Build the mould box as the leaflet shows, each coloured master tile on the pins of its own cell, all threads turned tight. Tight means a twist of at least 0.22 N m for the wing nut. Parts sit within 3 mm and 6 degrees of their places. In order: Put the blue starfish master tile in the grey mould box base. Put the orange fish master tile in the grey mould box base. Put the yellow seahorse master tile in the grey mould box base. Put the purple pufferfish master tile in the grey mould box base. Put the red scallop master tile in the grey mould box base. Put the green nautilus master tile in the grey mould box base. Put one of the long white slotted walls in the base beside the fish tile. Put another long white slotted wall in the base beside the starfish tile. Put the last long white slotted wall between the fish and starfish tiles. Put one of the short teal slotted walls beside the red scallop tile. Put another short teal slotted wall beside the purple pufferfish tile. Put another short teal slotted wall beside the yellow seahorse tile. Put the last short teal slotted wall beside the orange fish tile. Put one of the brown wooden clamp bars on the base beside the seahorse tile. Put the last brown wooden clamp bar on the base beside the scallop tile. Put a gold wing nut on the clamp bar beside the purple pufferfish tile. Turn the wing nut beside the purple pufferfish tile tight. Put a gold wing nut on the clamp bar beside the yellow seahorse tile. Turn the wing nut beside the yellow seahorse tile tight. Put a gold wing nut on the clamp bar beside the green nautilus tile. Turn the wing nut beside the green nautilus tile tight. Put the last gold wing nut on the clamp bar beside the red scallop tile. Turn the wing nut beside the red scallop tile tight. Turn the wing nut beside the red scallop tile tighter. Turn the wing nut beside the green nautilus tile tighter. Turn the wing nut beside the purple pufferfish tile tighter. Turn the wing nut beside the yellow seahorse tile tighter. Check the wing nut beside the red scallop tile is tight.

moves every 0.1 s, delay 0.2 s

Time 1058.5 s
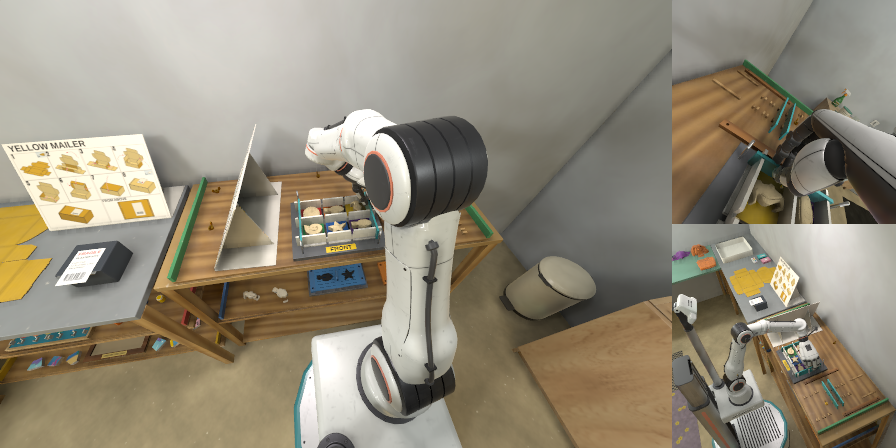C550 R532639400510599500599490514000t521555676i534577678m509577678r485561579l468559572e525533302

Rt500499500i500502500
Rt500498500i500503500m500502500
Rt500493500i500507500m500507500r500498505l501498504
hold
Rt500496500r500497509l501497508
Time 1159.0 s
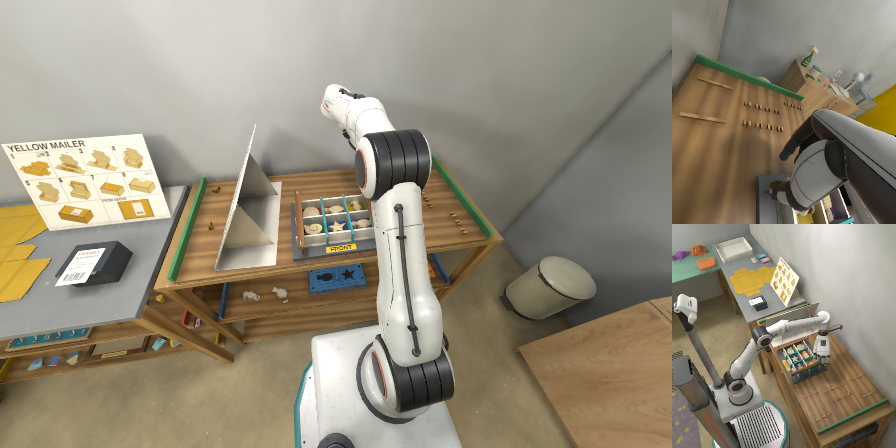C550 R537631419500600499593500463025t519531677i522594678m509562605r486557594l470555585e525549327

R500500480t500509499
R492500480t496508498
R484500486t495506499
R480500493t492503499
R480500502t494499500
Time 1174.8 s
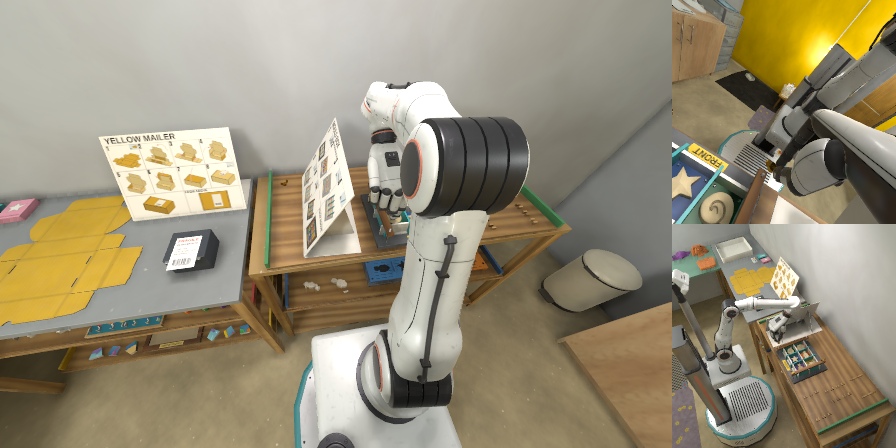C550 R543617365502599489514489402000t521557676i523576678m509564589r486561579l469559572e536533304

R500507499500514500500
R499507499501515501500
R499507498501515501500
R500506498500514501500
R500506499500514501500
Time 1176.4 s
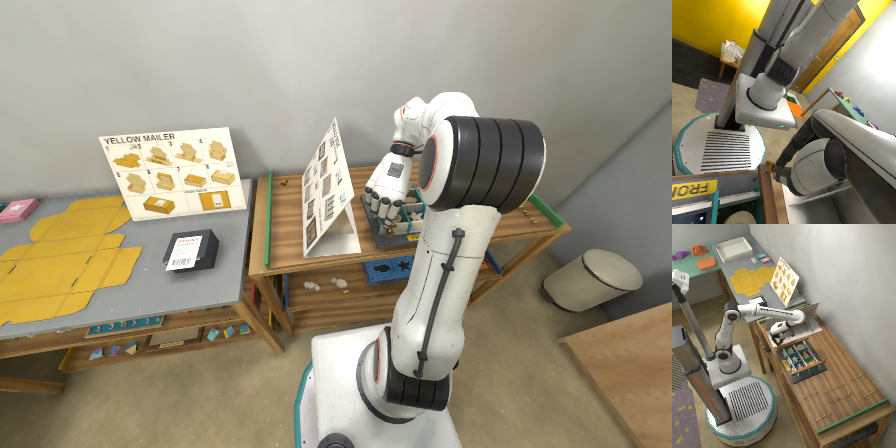C550 R542626365495599490459489410000t521557676i523576678m509564589r486561579l469559572e541534306

R502502498
R501502499
R500501501
R499500501
R497500500
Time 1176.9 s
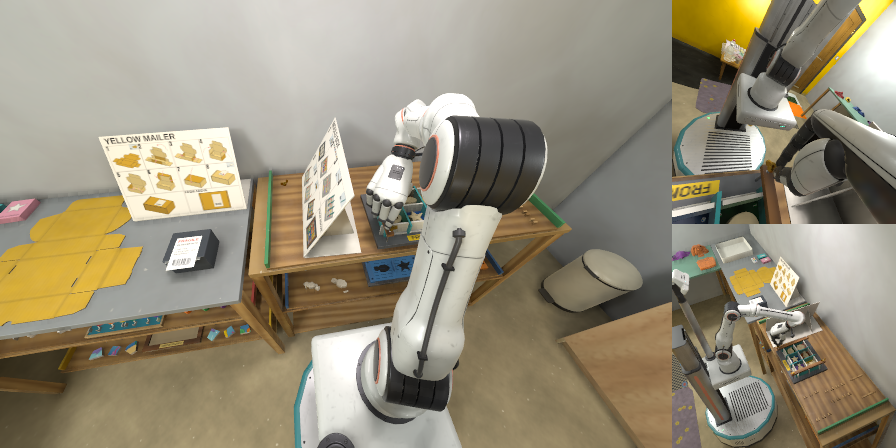C550 R542628364495599490459489410000t521557676i523576678m509564589r486561579l469559572e542534306

R497500498
R499500497
R501500497
R502500498
R502500499
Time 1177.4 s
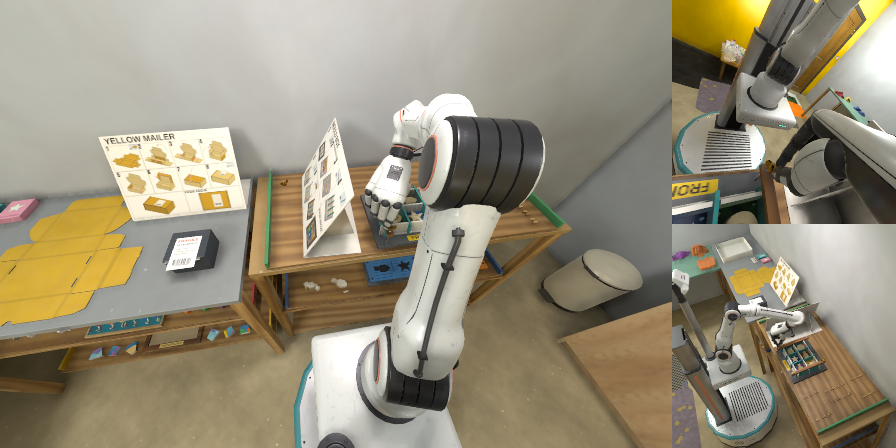C550 R542628365496599490459489410000t522557676i524575678m509564589r486561579l469559572e541535306

R502501499
R501502500
R499503500
hold
R500501499
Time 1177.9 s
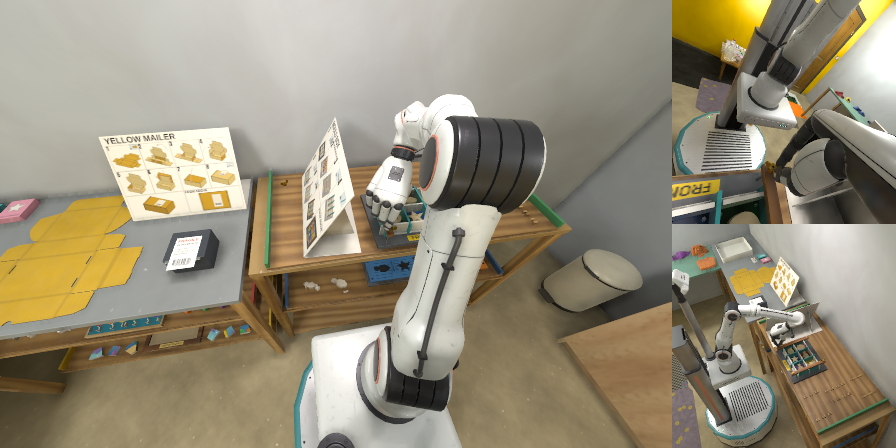C550 R542629364495599490459489410000t521557676i524576678m509564589r486561579l469559572e542535306

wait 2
Rt502508497i502491497
Rt500501500i500499500
Rt500499500i500501500
Rt500499500i499502500
Rt500498500
Rt500498500i499503500
Rt501491500i499510500m500499506r500498505l501498505
Rt500484500i498515500l500498505
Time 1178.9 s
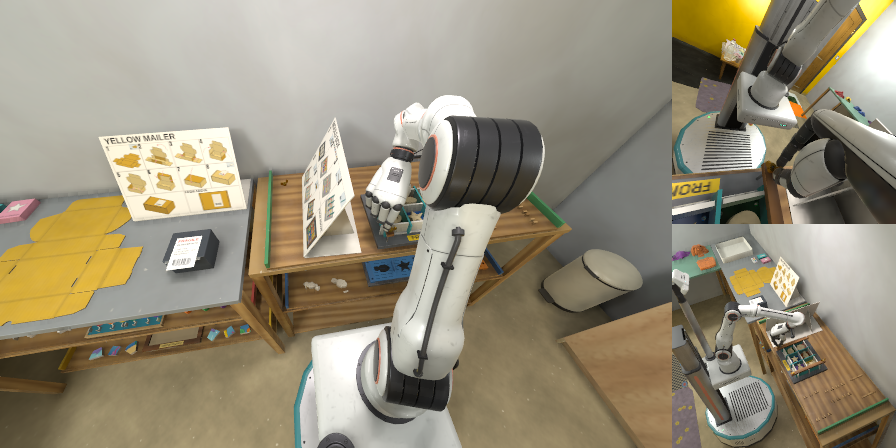C550 R542630365495599490459489410000t521554676i523578678m509564589r486561579l469559572e542535307

Rt500487500i498513500m500498510r500498509l501498508
Rt500494500i499507500m500500506r500498507
Rm500502505r500501505l500500504
Rm500500503r500500503l500500502
Rm500500503r500500503l500500502
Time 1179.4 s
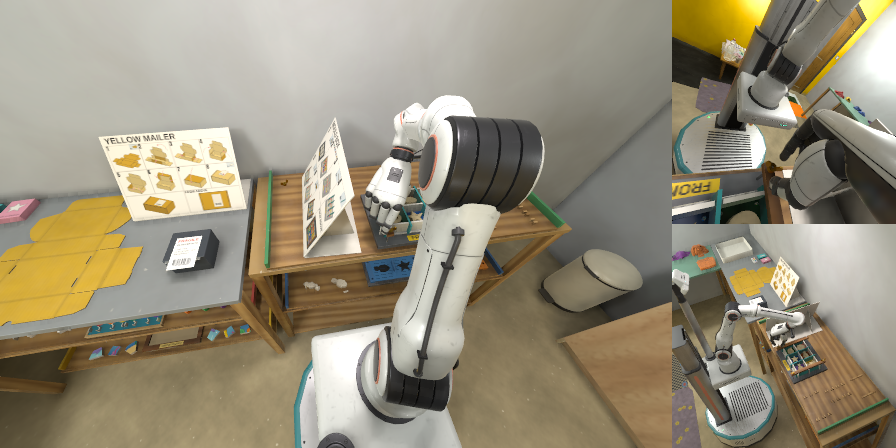C550 R542630364495599490459489410018t521539676i521594678m509562600r486558590l470556581e542535307

Rm499500503
Rm499500503r500499502l501499502
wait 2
R508498492501500499500
R515498484502500499500
R513498478503501499500
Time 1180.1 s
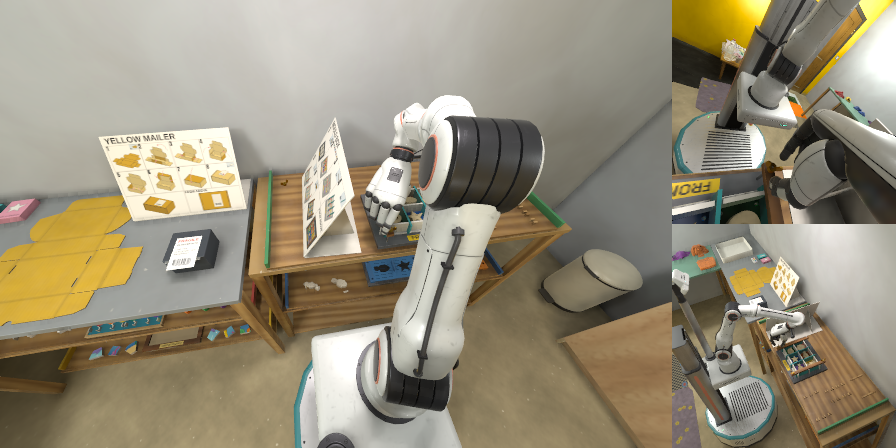C550 R542630364496599490459489410018t521539676i522594678m509562605r486557594l470555585e542535307

R505499477503500498500i501500500
R495500480503500498500
R488500483503500498500
R483500489502500498500t501504500
R479500496502500499500t500505500
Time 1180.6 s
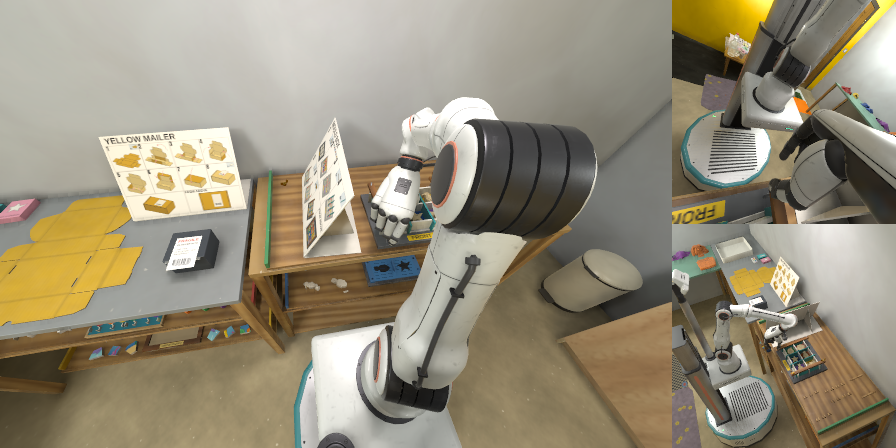C550 R545630354499600497458496409022t522535677i523595678m508562605r486557594l470555585e541530295

R481500506t497505499
R486499514t496504499
R495500519t495500500
R504501519
R512500515t496495501
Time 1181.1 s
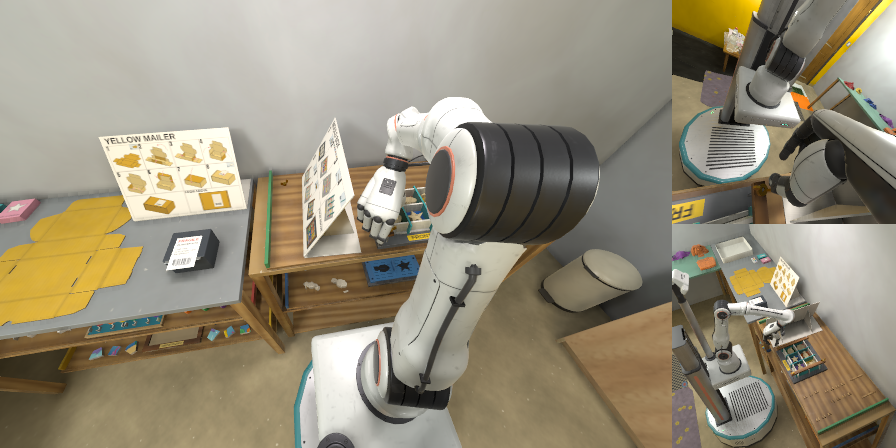C549 R537630356501600499458499409013t523544676i523595678m508562605r486557594l470555585e539529292

R518500509t498494501
R520500500t499493501i499499500
R518500492t502494501
R513500485t503495501
R505500481t505498501
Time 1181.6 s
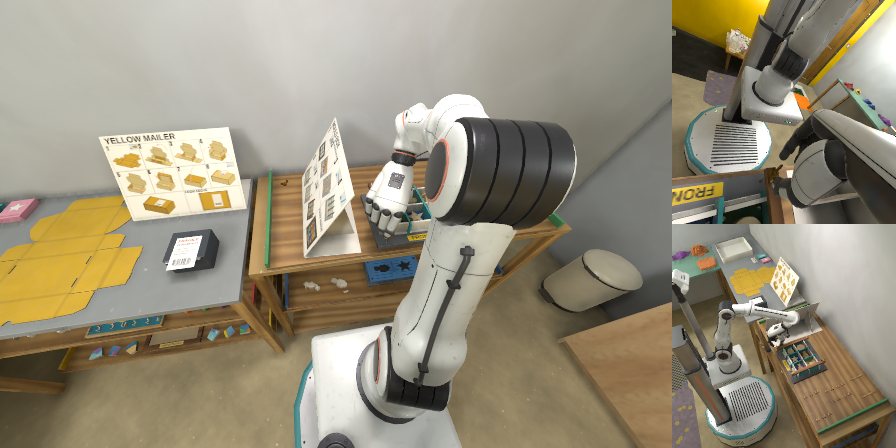C550 R544630361500600499458499409018t516539676i522594678m508562605r486557594l470555585e541531298

R496499480t506501500
R489499483t506504499
R483499490t504507499
R480500499t501509499
R482500508t497508499m499500500
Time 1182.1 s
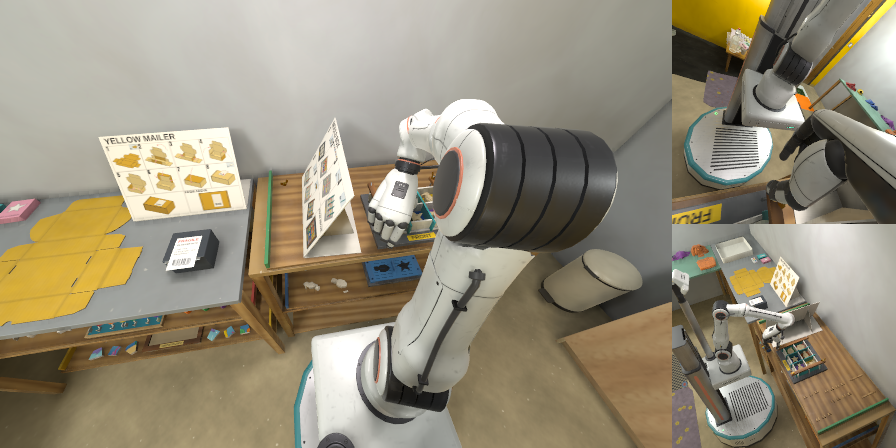C550 R544630353500600500458500409025t524532677i522594678m508562605r486557594l470555585e540529290

R486499515t495507499
R495499519t493502499i501500500
R504500520t494498500
R512501515t495495501
R518501509t497493501m499500500
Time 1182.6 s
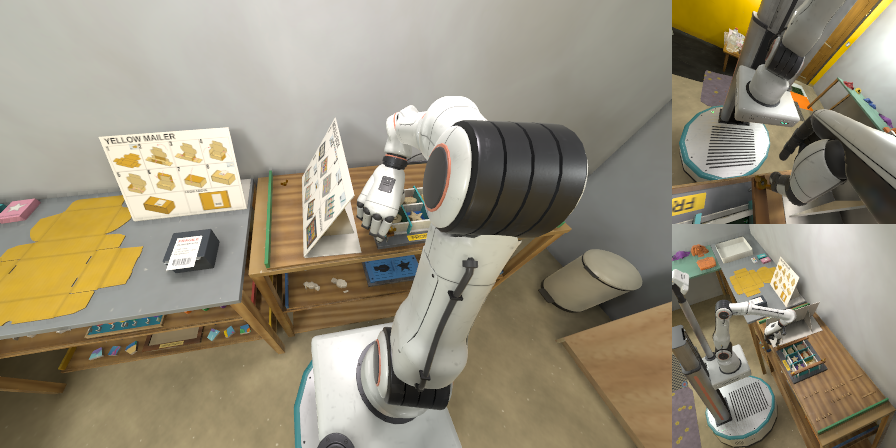C549 R538630359501600499458499409010t523546675i523594678m508562605r486557594l470555585e539530295

R520500500t499492501
R518500491t501492501
R513500484t503494501
R506499480t505497501i501500500
R496499481t506501501
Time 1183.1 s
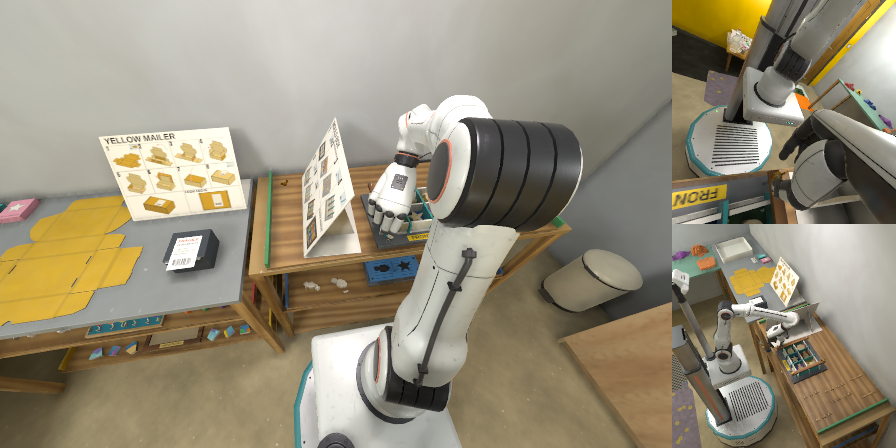C550 R546630359500600499458499409020t516536676i523594678m507562605r486557594l470555585e541531297

R488499484t505505500m499500500
R482500492t504508499
R480500499t501509499
R481500508t496509499
R486499515t494507499
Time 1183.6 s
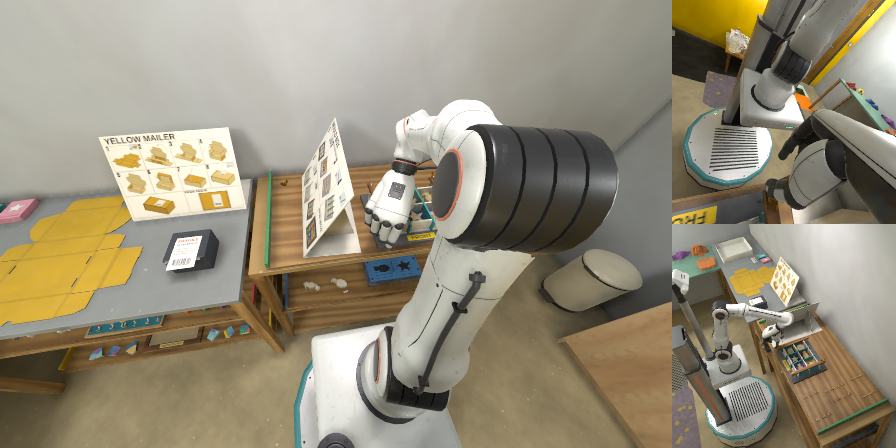C549 R542630353501600500458500409022t528534677i525594678m506562605r486557594l470555585e539529290

R496500519t492503499m499500500
R505501519t493498500
R513500515t495495500
R518500509t497493501i501500500
R519500499t500492501m499500500
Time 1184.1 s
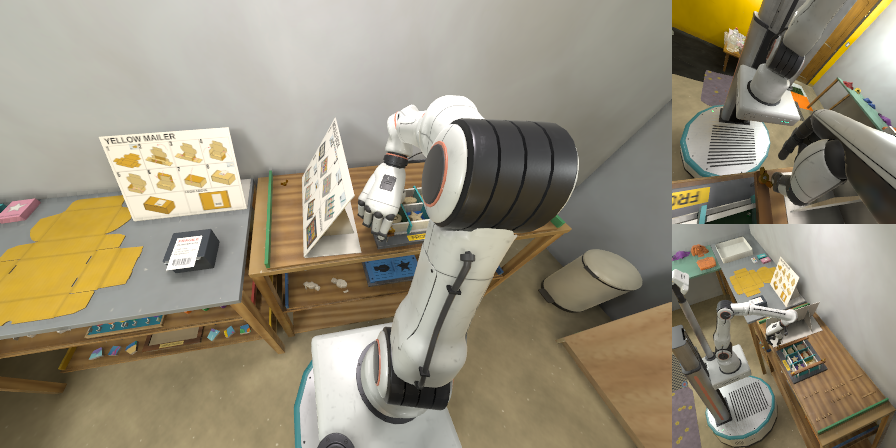C550 R539630360500600499458499409010t520546675i525594678m506562605r486557594l470555585e539531297

R517500490t502493502
R512499484t504495501m499500500
R505499480t506498501
R495500481t506501500m499500500
R487500484t505505500i500501500
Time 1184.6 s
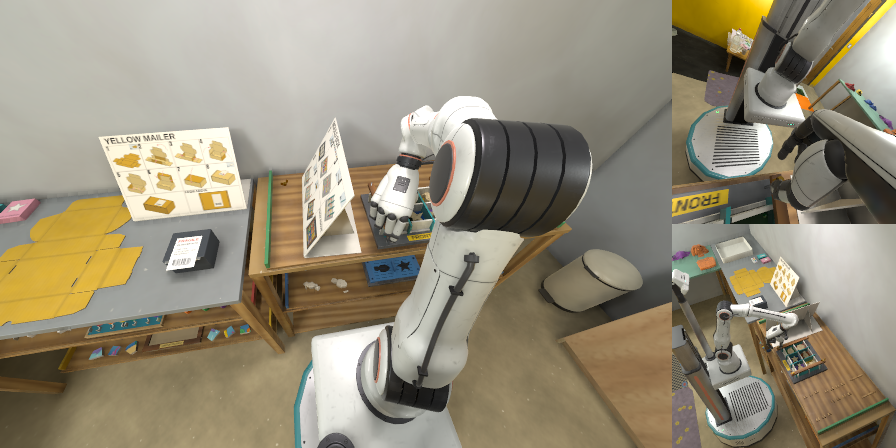C550 R547630357500600499458499409023t517534677i526594678m505562605r486557594l470555585e541530296

R482499492t503507499m498500500
R480499500t501508499i501501500
R482500509t496508499
R487500516t495506499
R496500519t493502499m499500500
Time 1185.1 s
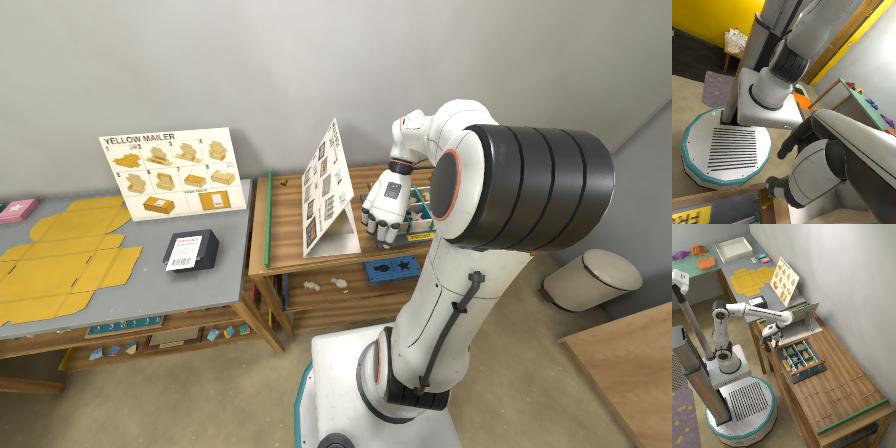C549 R539630353501600499458500409018t528538677i528594678m503562605r486557594l470555585e539529290

R505500519t493498500i501500500m498500500
R513500514t495495501
R518500508t497492501
R519500498t500491502
R518500490t502492501
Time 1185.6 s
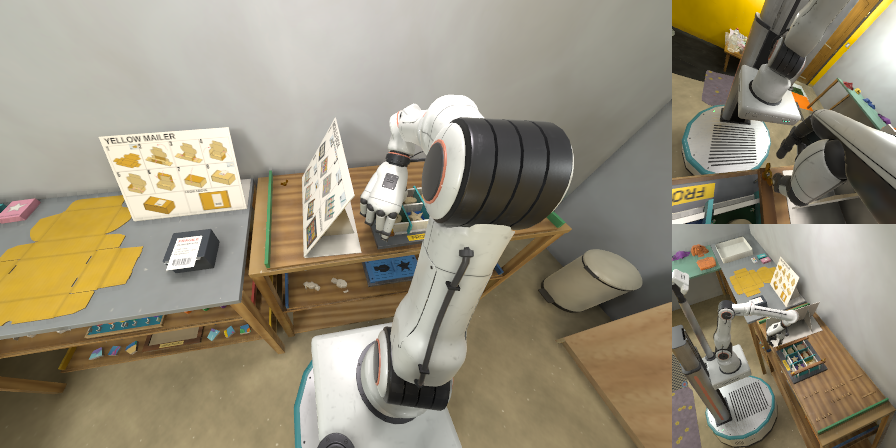C550 R541630361500600499458499409011t518545675i530594678m502562605r486557594l470555585e540531298

R512500484t504494501
R504500481t505498501
R500499487t506502500
R500499495t505505500
Rt504507499
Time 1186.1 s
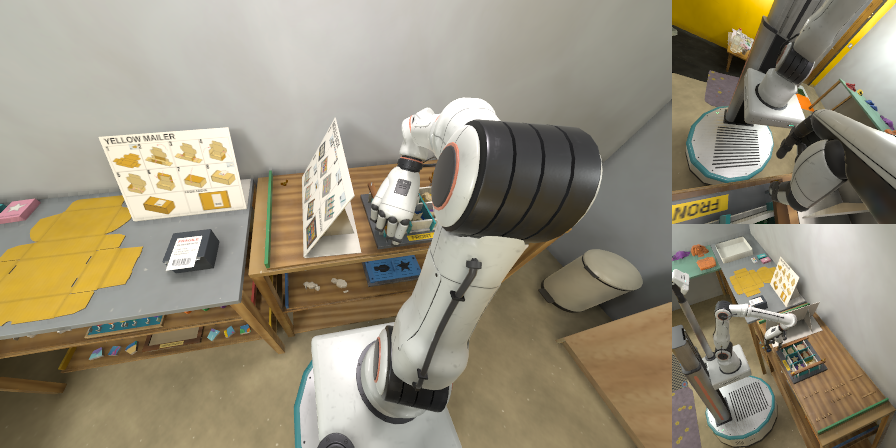C550 R547631356500600500458500409025t519531678i530594678m502562605r486557594l470555585e541530294

Rt503508499
Rt502508499
Rt501508499
Rt500507499
Rt500507499
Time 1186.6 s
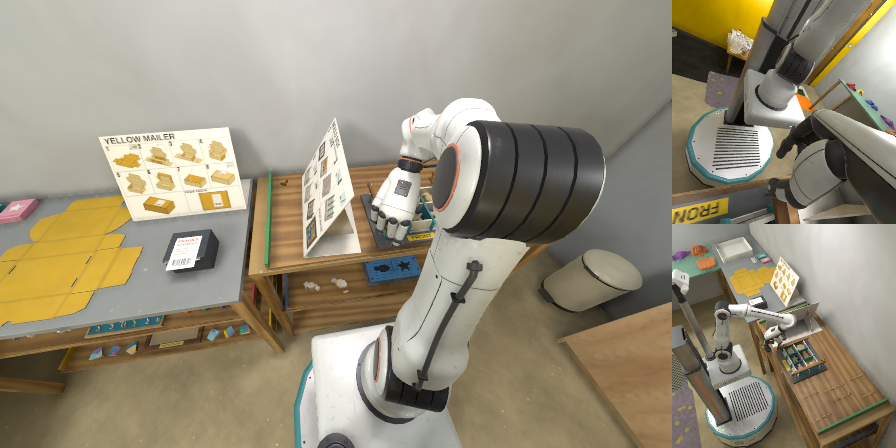C550 R547631355500600499458499409020t523536677i530594678m502562605r486557594l470555585e541530293

hold
hold
Rt499504498
hold
Rt498503499
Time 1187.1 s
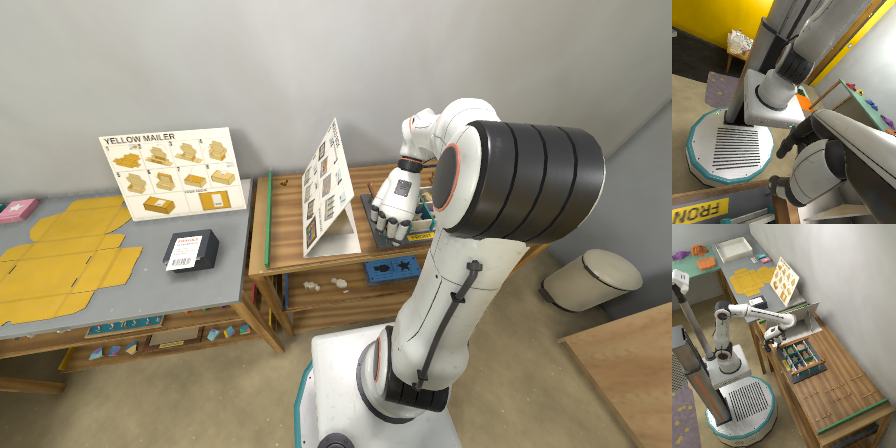C550 R547631355500600499458499409017t523540677i530594678m502562605r486557594l470555585e540530293

Rt498503499i502501500m500500501
Ri505501500m502500500
Ri503501500m503500500
R499499499m503500500
Rm502500500
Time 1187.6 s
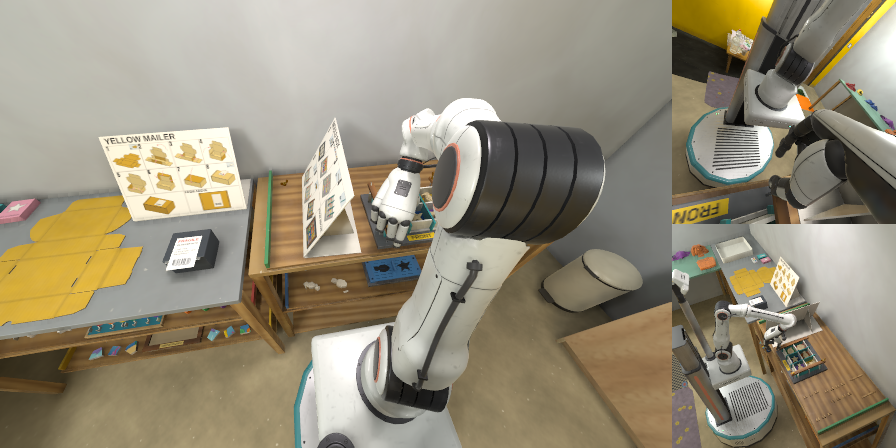C550 R547631355500600499458499409017t523540676i534595678m503562605r486557594l470555585e540530293

Rm502500500
Ri499500500
hold
Ri499500500m501500500
Ri499500500
Ri498500500
hold
Ri498500500m501500500
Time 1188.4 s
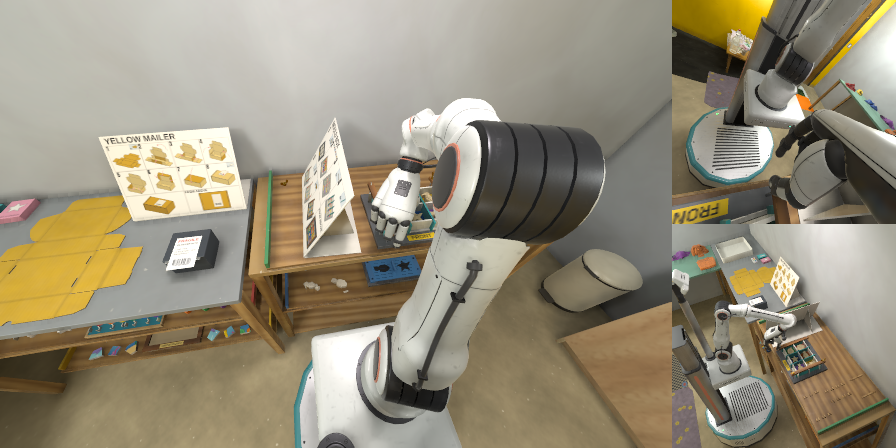C550 R547631355500600499458499409017t523540676i532595678m508562605r486557594l470555585e540530293

R500498499t499497501i494503500
R500491499i491498500
R499483500500499500500i493492500
R500476502500493500500t499501500i497493500
R502473505500486500500t500509499i500497499m500500499r500500499l500500499
R503473508500478500500t500502500i500497500m500500501l501500500
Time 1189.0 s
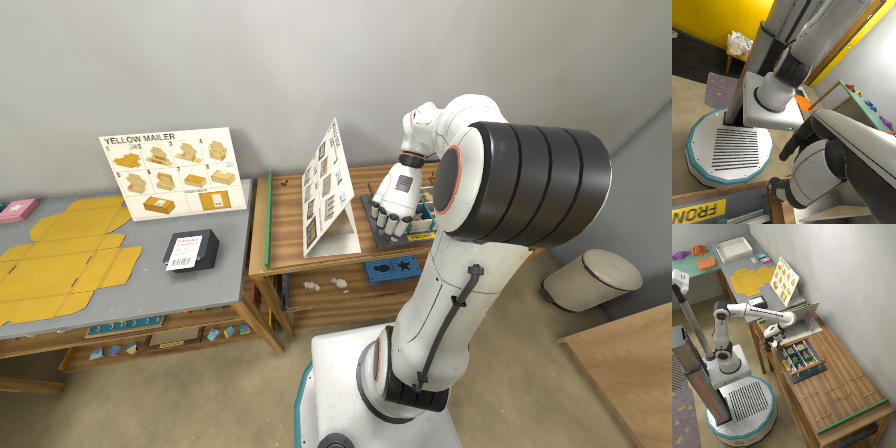C550 R547626355500600499460499409018t522537677i522591678m509562605r486557594l470555585e540529292

R504476511500471499500t500504500m500500501l500500501
R504476513499467499500t500503500l500500501
R504476513499466499500t500501500i500498500
R504475514499466499500t500507498i501492497m500500497r500500498l500500498
R502475515499466498500t500502500i500500499m500500499r500500501l501500500
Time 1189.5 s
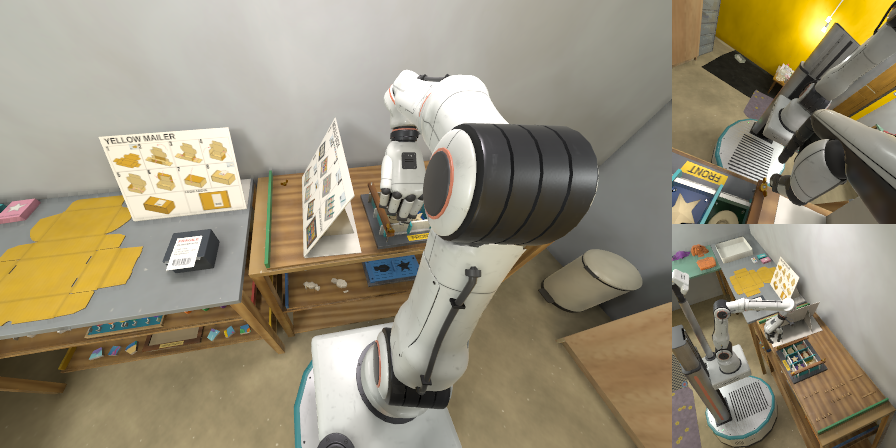C550 R548613360499600500502500400010t522544677i522588678m509562606r486557593l470555585e538529292

R497475519500466498500m500500501r500500501
R491475524500466499500i499504502l500500501
R484473532500466499500
R479473538500466498500
R475474540500466498500
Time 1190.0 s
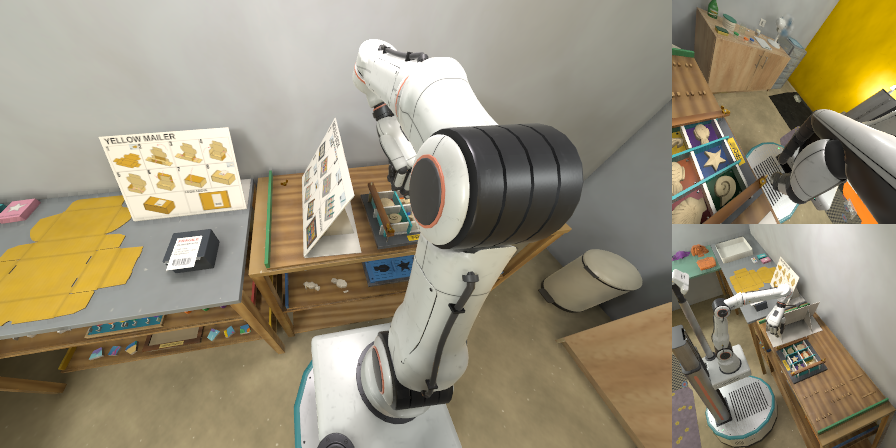C549 R547597372500600499567500426007t522546676i522587678m509562606r486557594l470555585e534529291

R472473543500465499500
R471473543501466499500
R472473543502466499500
R470474543502466500500
R467476542502466500500
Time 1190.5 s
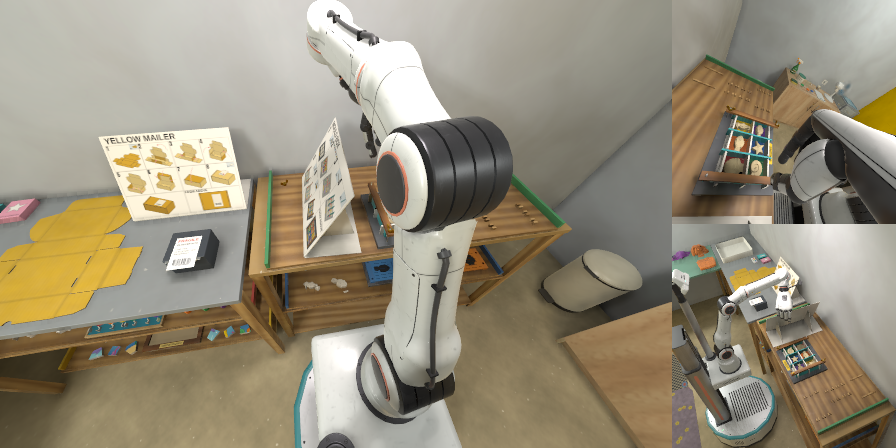C550 R532583395503600497598497482007t522546677i522587679m509562606r486557594l469555585e528532299

R461482540503467500500
R455489537503469500500
R451497534504473500500
R448503530504475500500
R447508528503475500500
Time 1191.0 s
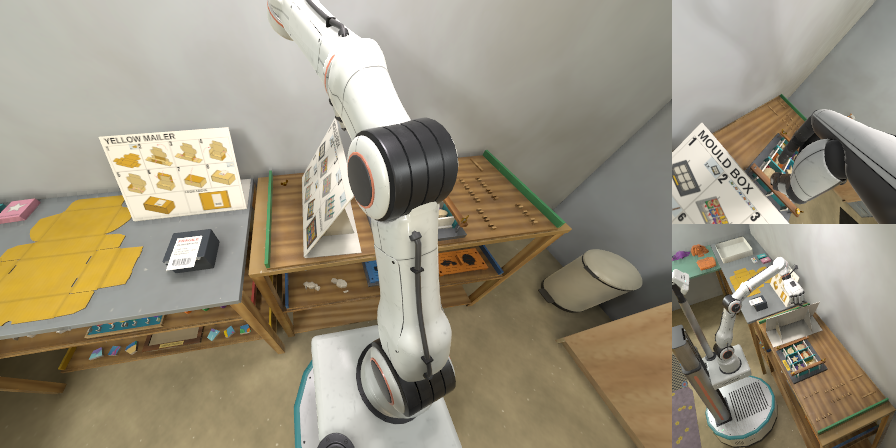C550 R511574417505600499591496542007t522546677i522587679m509562606r486557594l469555585e521536307

R449513526503474501500
R455521522503472501500
R461529518504470502500
R467535514503469503500
R472539511503469503500
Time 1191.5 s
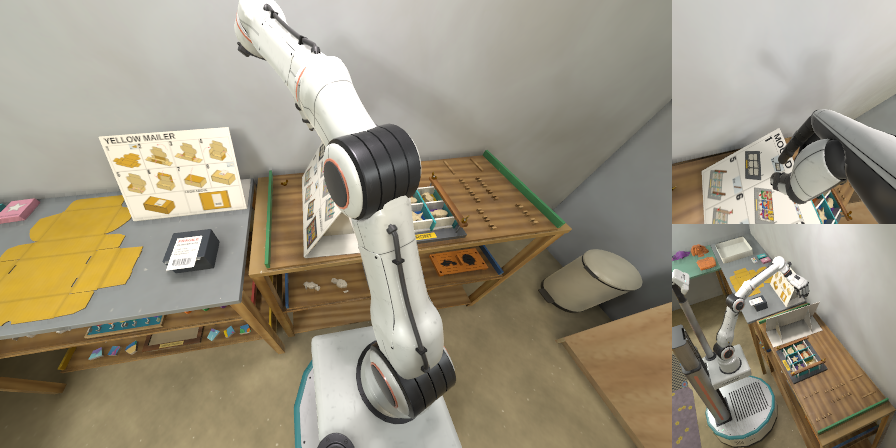C550 R484582431507600503559494580007t522546677i522587679m509562606r486557594l469555585e514540311

R475539509503469503500
R476540509503469503500
R476540509503470503500
R476541509502470503500
R478538509502472503500
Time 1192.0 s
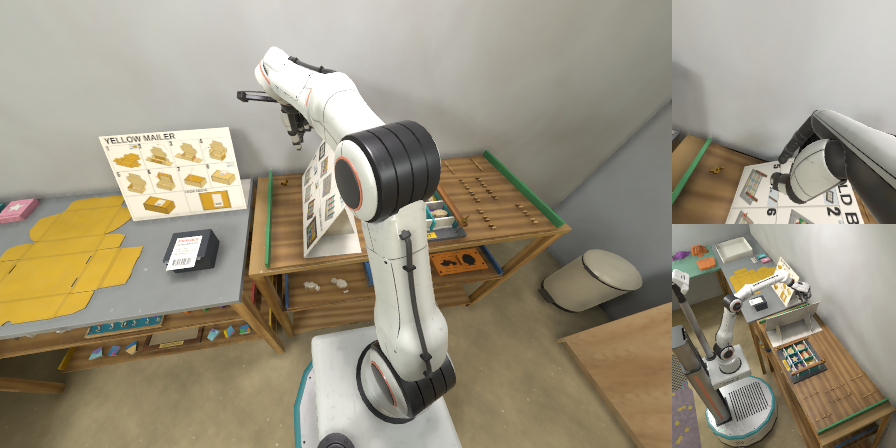C550 R468604437503600507504493600007t522546677i522587679m509562606r486557594l469555585e517537308

R480534509502474503500
R481533508501476503500
R483532508501478503500
R484532508502478503500
R487533507501482503500
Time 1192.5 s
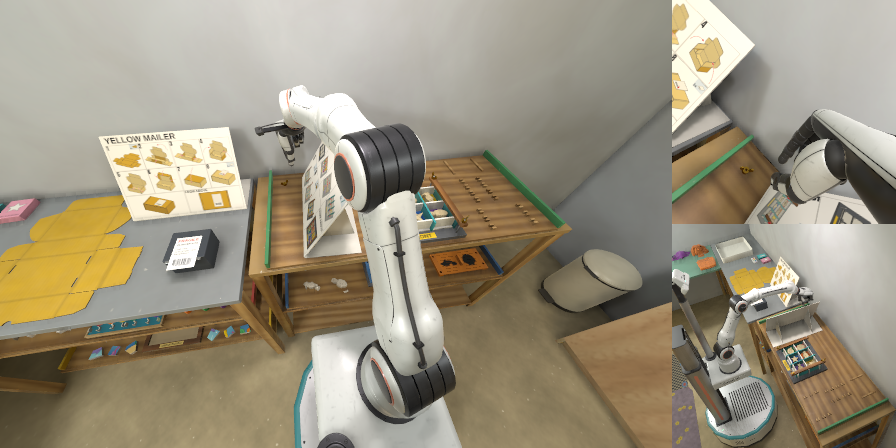C550 R455624442498600507455493589007t522546677i522587679m509562606r486557594l469555585e517542316

R491534505501488502500
R496528502501494502500
R500520500500498502500
R501510499
hold
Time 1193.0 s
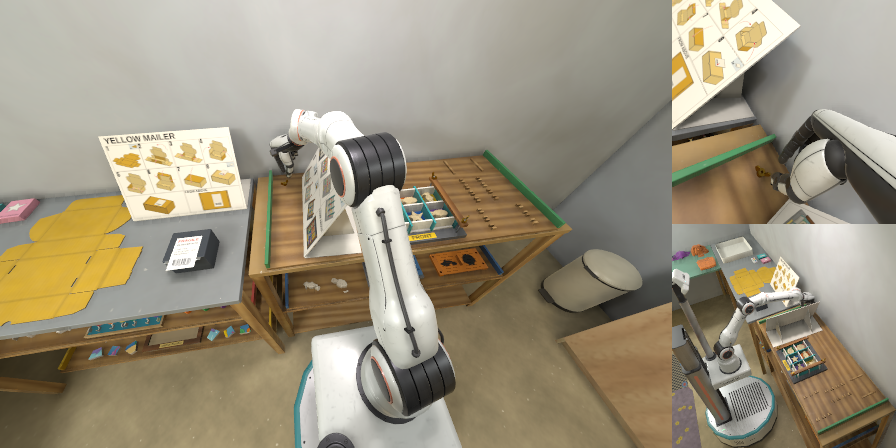C550 R450641444495600507434491575007t522546677i522587679m509562606r486557594l469555585e515550326

hold
hold
R500504500
R500510499500501501500
R499513499
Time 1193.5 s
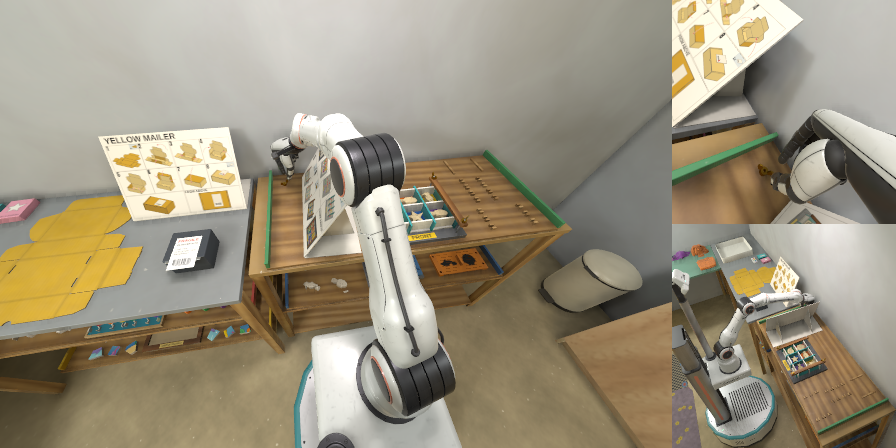C550 R449643445494600507435491575007t522546677i522587679m509562606r486557594l469555585e515551327

R500512499501501500500
R500510499
R501508499
R501504499
hold
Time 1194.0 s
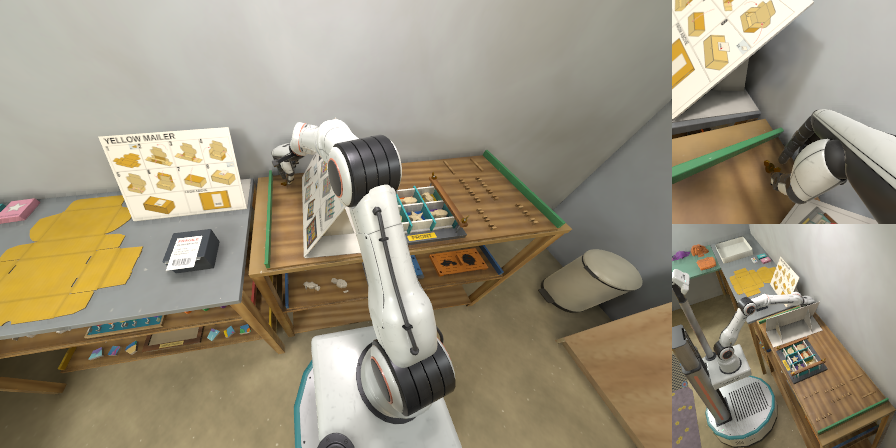C550 R449650445493600507436490576007t522546677i522587679m509562606r486557594l469555585e514552328

hold
Rt499503500i500496500
Rt500505500i501493500
Rt500505500i501493500
Rt500505500i501493500
Rt500504500i501493500
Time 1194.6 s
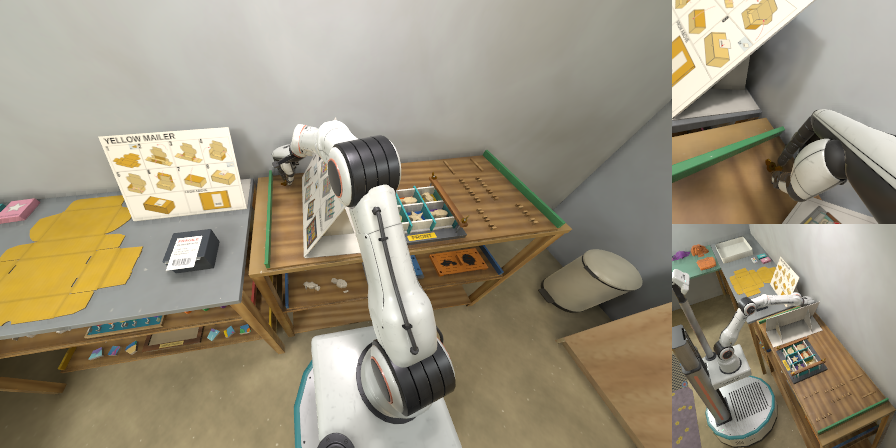C550 R449651444493600507436490576001t522550677i523581679m509562606r486557594l469555585e514553328

Rt500504500
Rt499504500
Rt500504499i501494498m500500499l501500499
Rt501510496i502486495m500500496r500501496l501501497
Rt502517493i503480492m500499495r500500496l501501496
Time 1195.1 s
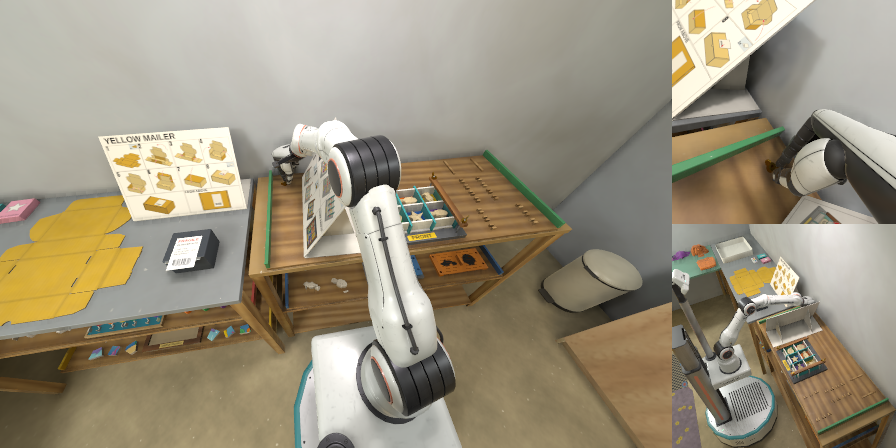C550 R449651444493600507436490576000t521554677i523576679m509562606r486557594l470555585e514553328

Rt502519493m500500495r500500496l501501496
R501497500m500500495r500500496l501501496
R501491500m500500496r500500496
R501482499m500500496r499501496l500500497
R502471499m500500496r499501496l500500497
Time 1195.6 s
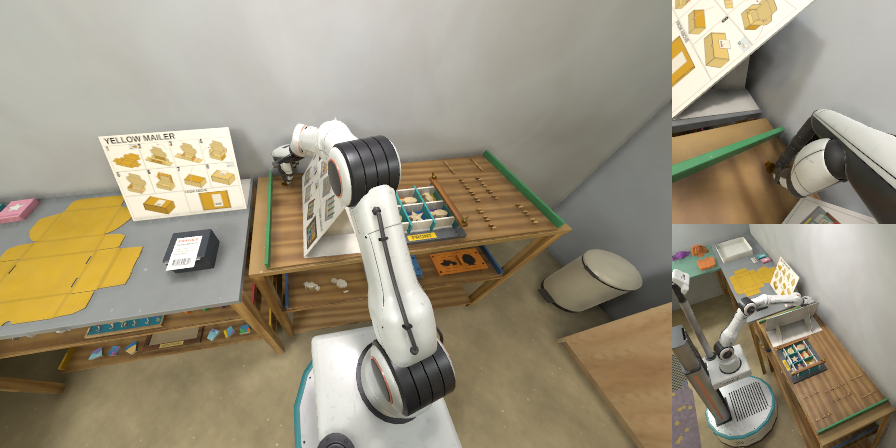C550 R449650445493600507436490576000t521554676i524573678m509562598r486557587l470557579e514553328

R504464499m500500496r500501496l500501497
R512456498m500500496r500501496l500501497
R520452496
R527447496m500501497r499502498l500501498
R531449495499500500500
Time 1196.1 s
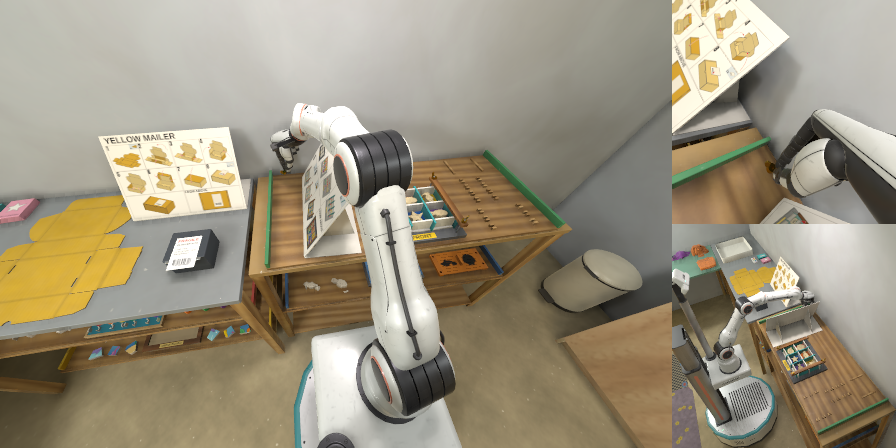C550 R452632444493599508436490576000t521554676i524573678m509562592r486559581l469558574e517548324

R533449495
R533449495t503519493m500501499r500502499
R532448495499501500500
R533448495
R534449494
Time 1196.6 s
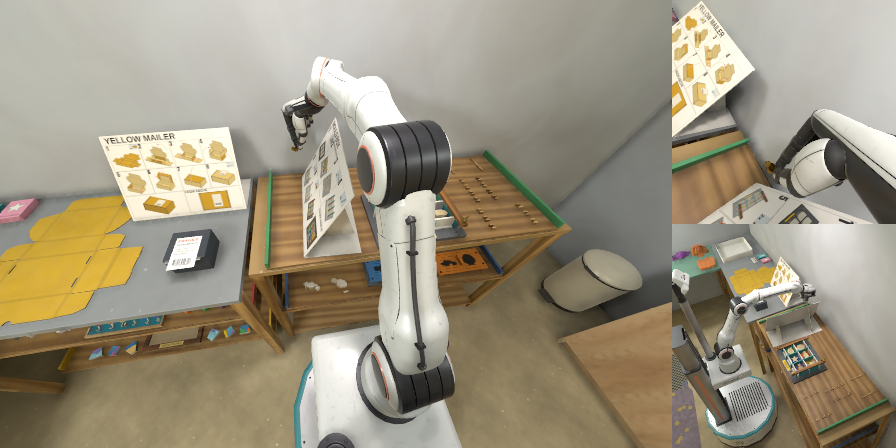C550 R469604442493599508436489576000t521555676i524573678m509564589r486561580l469559572e524541316

R536452493
R541459490
R547468487
R552481483499501500500
R556492480499502500500
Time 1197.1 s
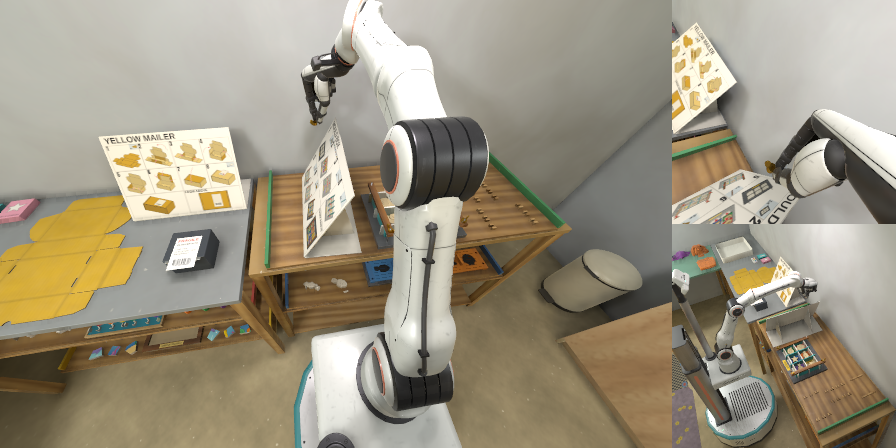C550 R486581439493599508437489577000t521555676i524573678m509564589r486561579l469559572e531537311

R555504480
R555513481499501499500
R549526484499501499500
R543537486499501499500
R537545488499501499500
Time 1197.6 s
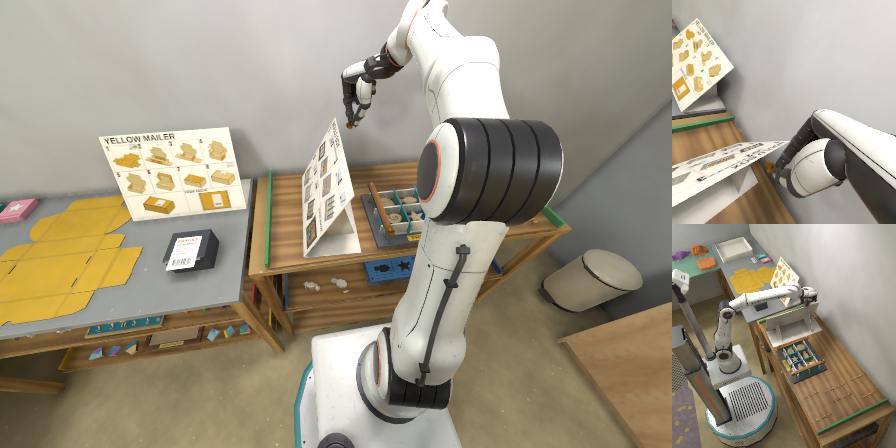C550 R515579430492599509439488578000t521555676i524573678m509564589r486561579l469559572e539532299

R533548490499502499500
R529548492
R525547492
R516542494500501500500
R508538495
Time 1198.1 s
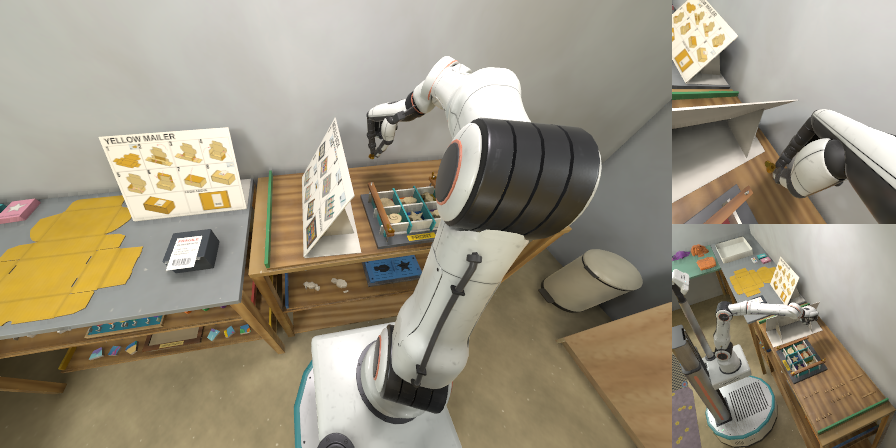C550 R537605424493599508441489580000t521555676i524573678m509564589r486561579l469559572e542530295

R501533497500501499500
R498527498
R497520498
R497515498
R498508499
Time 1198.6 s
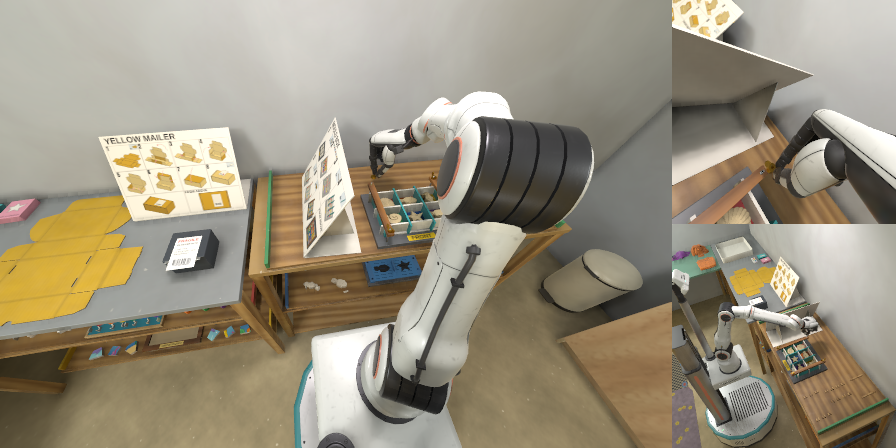C550 R539624422493599508442490581000t521555676i524573678m509564589r486561579l469559572e544531298

hold
hold
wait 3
R499499499t504518494
hold
hold
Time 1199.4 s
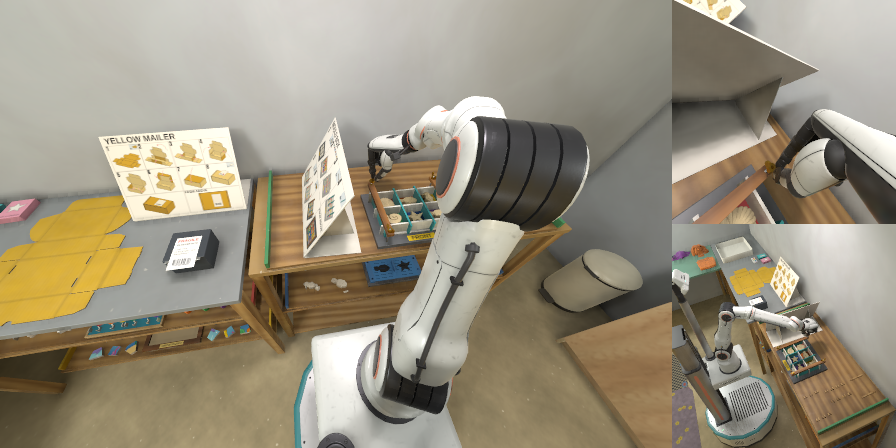C550 R538628422493599508442489581000t521555676i524573678m509564589r486561579l469559572e544532299

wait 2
R501499500
R500500499
R499501498
R500501498
R502500499
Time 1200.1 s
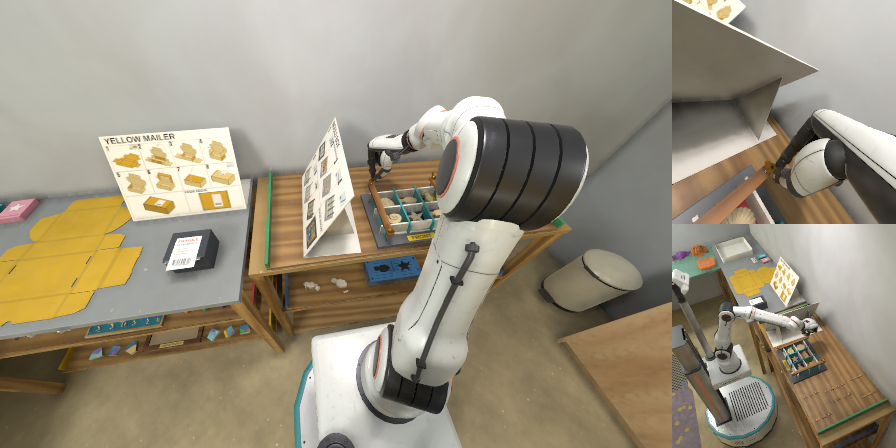C550 R538628422493599508442489581000t522555676i524573678m509564589r486561579l469559572e544532299

R503500500
R502500501
R500500501
R499500501
R498500499
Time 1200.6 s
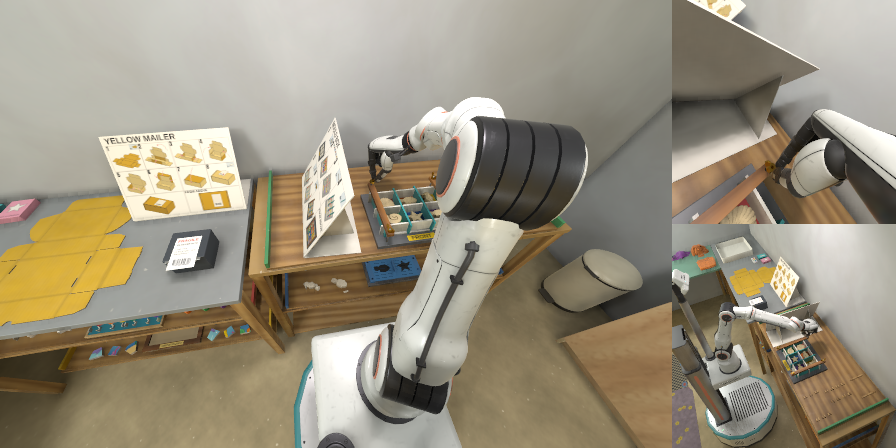C550 R539628423493599508442489581000t522555676i524573678m509564589r486561579l469559572e544532299

R497501498
R498501497
R500501497
R501501498
R501502500
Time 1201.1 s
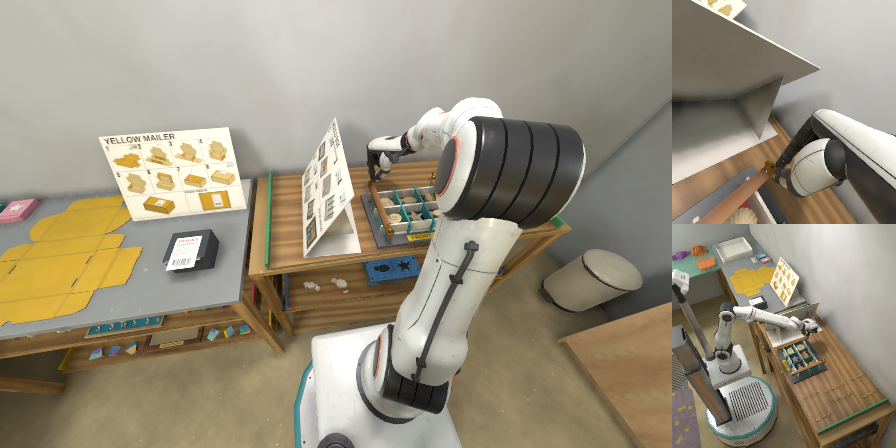C550 R538629422493599508442490581000t522555676i524573678m509564589r486561579l469559572e544532300

R501502500
hold
hold
hold
Rt502510497i502491497
